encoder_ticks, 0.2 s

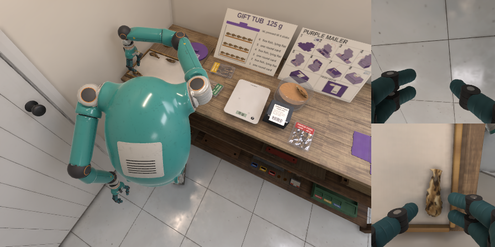R joints 127 15 -73 74 -87 93 110, 454 163 835, 0 1 -100, -92 40 0, 34, tips 0 -26 146, 12 25 146, -12 25 146. L joints -33 13 -17 79 -164 30 -39, -250 251 340, -30 -11 -95, 77 -61 -17, 39, tips 0 29 146, 12 -28 146, -12 -28 146. Torso joints 325. Base. Camera -454 -212 1678, 51 4 -86, 4 -100 -3
3492,2215,1222,2887,1053,3105,3300,34,0,-26,146,12,25,146,-12,25,146,1669,2201,1857,2943,186,2388,1603,39,0,29,146,12,-28,146,-12,-28,146,325,0,0,2048

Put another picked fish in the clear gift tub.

3477,2185,1204,2834,1041,3095,3260,42,0,-30,146,12,29,146,-12,29,146,1669,2200,1857,2944,185,2388,1603,40,0,28,145,12,-28,146,-12,-28,146,325,0,0,2048
